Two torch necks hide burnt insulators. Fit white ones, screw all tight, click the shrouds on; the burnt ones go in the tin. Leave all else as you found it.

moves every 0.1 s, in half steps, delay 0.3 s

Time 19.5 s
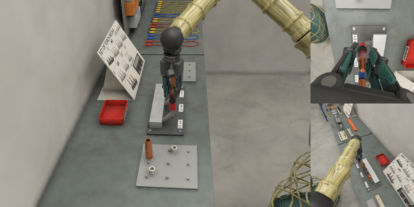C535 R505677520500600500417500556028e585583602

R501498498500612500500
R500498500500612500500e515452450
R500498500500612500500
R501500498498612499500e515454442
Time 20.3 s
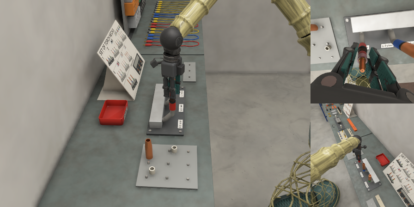C535 R505677519500600500564500576028e592562580

R500500500500612500500
R500498500500610500500e515466411
R502498501500610500500
R500498500500588500500e511480428
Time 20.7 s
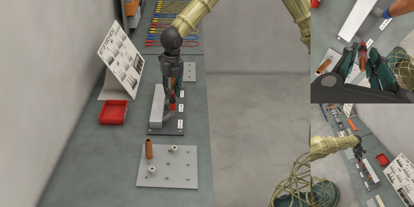C535 R505677520500600500600500504028e596553563

R500498500500542500500
hold
R499502502500500500500
R501500498
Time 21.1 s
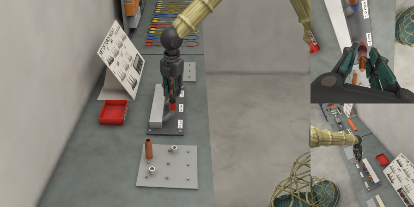C535 R505676519500600500579500439028e599549549

R501500496500488500471
R501500498500466500500
R499500502500438500500
R500500500500410500500e488524577
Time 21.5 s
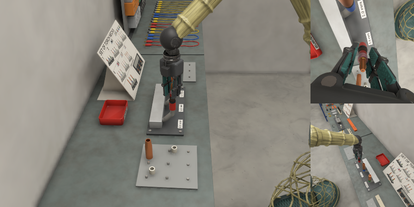C535 R505677519500600500579500439028e599549549

R500500500500394500500
R500500500500388500500e484538593
R501500498500388500500
R501500498498388499500e483548587
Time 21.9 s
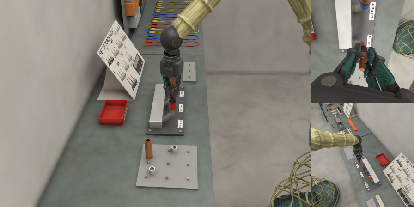C535 R505677520500600500599500487017e596553563

R499500498498388499500e482552584
R498500499498388499500
R498500499498388499500e482554570
R499500498500388500500e483556566
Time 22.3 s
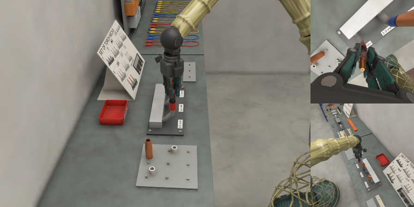C535 R505677520500600501576500565017e592562580

R499500498500390500500
R499500498498390499500e484552552
R499500498498388499500
R499500498498388501500e486550544
